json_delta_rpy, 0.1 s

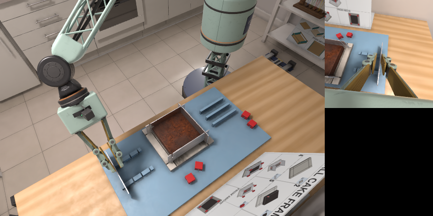R -29 -1101 116, 55 -26 -79, -45 -89 -2, 18. Base. Camera 273 -1250 793, -32 50 -81, 88 48 -5

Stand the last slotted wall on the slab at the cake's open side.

{"arm": {"position": {"x": -0.2, "y": -0.6, "z": -0.2}}}
